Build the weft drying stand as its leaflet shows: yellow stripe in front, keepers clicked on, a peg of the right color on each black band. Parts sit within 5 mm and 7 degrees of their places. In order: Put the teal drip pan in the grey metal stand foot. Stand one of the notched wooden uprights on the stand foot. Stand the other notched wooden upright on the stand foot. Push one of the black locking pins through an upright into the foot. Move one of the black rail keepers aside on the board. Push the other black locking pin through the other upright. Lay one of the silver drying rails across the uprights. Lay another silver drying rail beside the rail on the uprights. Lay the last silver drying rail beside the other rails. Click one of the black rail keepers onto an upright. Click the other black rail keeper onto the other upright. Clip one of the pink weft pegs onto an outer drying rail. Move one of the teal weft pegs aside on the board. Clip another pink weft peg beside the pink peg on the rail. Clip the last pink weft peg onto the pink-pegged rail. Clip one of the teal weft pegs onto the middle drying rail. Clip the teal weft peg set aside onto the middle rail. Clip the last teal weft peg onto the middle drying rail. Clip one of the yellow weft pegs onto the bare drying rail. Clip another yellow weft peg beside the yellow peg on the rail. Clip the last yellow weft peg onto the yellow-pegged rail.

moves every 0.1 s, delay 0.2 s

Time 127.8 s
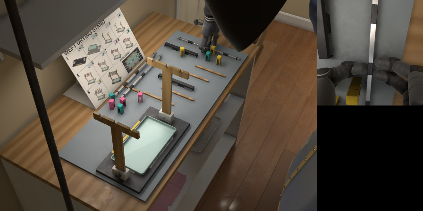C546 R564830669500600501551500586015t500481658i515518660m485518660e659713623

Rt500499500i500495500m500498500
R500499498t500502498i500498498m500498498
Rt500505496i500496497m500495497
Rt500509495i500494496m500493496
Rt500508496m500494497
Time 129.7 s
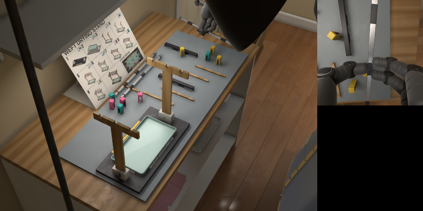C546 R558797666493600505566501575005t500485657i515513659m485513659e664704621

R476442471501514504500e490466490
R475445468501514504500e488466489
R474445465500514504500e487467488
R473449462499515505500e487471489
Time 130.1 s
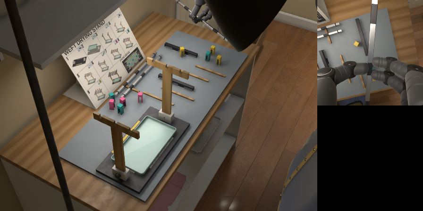C546 R549776656489599508578504562005t500485657i515513659m485513659e662694618

R472452460499515506500e487474489
R471457456499515506500e486478490
R471461452499516506500e485473487
R470466449499516506500e485470485
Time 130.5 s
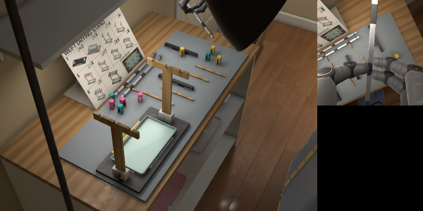C546 R537755641483598511589511544005t500485657i515513659m485513659e658680613

R471470446498515506500e484475486
R471476443498514506500e482483489
R472480442498514506500e479487490
R472485441497514506500e476488490
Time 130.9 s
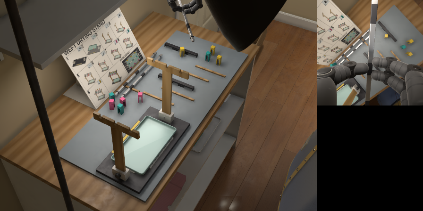C546 R523742619478596514596519522005t500485657i515513659m485513659e651668607

R472488439497514505500e476480484
R472492438497513505500e474474479
R473494437497512505500e472479480
R474498437497511504500e468487484
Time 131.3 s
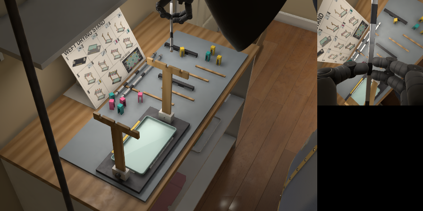C546 R511736594474595516596527501005t500485657i515513659m485513659e641659600

R474501437497511504500e464491484
R473503438497511504500e462492482
R473505438497510503500e460493480
R473506438497509503500e457494478
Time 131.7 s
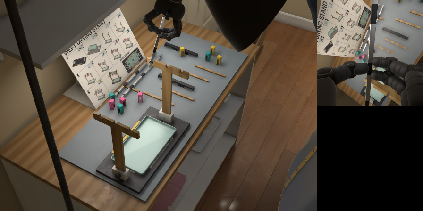C546 R497737565471594518593532481005t500485657i515513659m485513659e623649588

R472508438497509503500e457495476
R472509438497508503500e455497474
R472510440498508503500e455500473
R473511444498508503500e457502473
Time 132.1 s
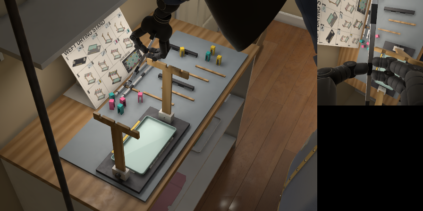C546 R485740539470594519588534467005t500485657i515513659m485513659e603646576

R475513449497508503500e461504474
R482512461497507503500
R489511474498506503500
R495506488499504503500
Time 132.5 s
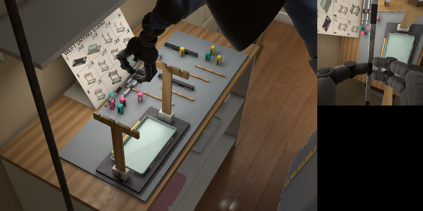C546 R475745520469593519583536457005t500485657i515513659m485513659e590645567

R499501496
hold
hold
hold
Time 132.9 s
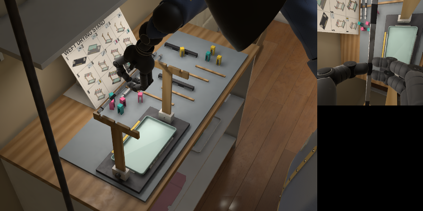C546 R473748516468593520580538453005t500485657i515513659m485513659e584647563

hold
hold
R501500499
R502501499
R502502498
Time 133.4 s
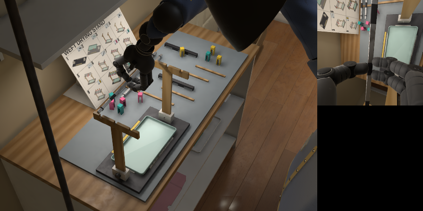C546 R473748515468593519580538453005t500485657i515513659m485513659e584647563

R502502498
R501503498501499500500
R501504498502499499500
R501504498502500499500
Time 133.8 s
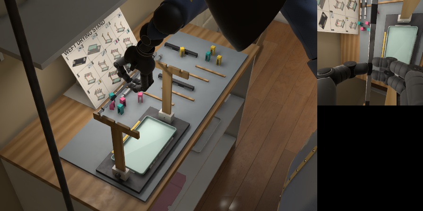C546 R473749516467593520580538453005t500485657i515513659m485513659e584648564

R500502496
R500501495
R499500494
R499500494499499500500
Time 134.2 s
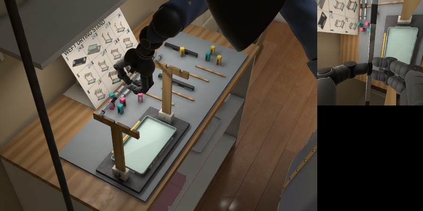C546 R473751515468592521580538454005t500485657i515513659m485513659e582648563

R500501495499499501500
R501502497498500501500
R502501497497501498500
R502499498495501493500
